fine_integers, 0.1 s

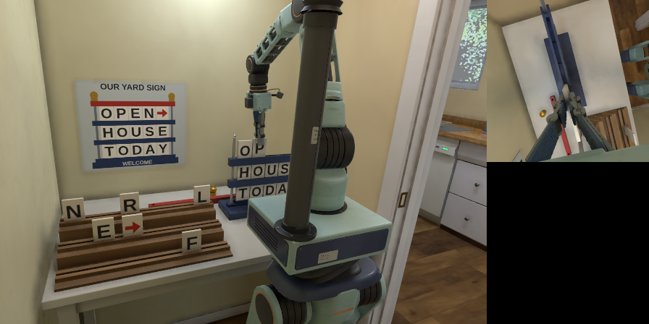R 487 -52 296, -1 -11 -99, -100 -1 1, 7. Base. Camera -571 482 572, 87 -39 -30, -39 -92 6
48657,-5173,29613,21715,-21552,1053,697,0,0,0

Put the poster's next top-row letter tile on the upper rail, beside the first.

48567,-5130,29113,21729,-21556,1052,16,-6,19,0
